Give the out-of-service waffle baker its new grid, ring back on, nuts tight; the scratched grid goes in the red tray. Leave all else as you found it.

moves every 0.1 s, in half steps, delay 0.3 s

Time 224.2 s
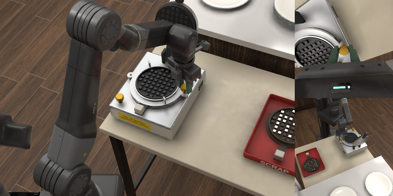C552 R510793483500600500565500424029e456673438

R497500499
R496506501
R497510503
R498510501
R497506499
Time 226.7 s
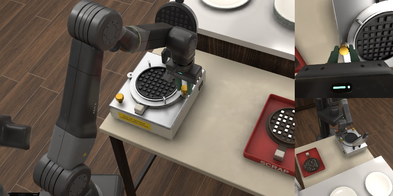C552 R509795483500600500421500561029e457674439

R502500499499610498500
R502500499499610498500
R502500499500610500500
R501500497500610500500
R501500497500610500500
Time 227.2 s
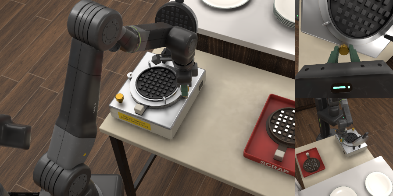C552 R509795484500600500523500597029e457674439

R501500497500610500500
R501500496500610500500
R501500496500608500513
R501500496498608501500
R501500496498602501500
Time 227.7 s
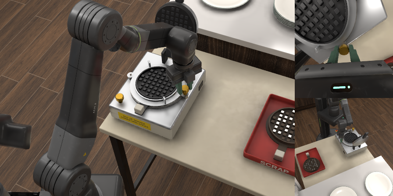C552 R509795484500600501596500529029e457674439

R499500496500564500500
R497498499502522499500
hold
hold
hold
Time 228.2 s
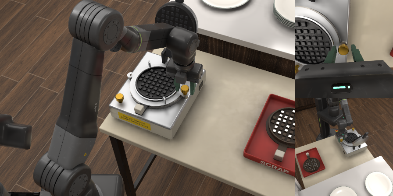C552 R509795483500600500592500461042e457674439

hold
R499498498500454500500
R499498498500408500500
R497498499500394500500
R497498499499392498500
R497498499499392498500
R497498497500392500500
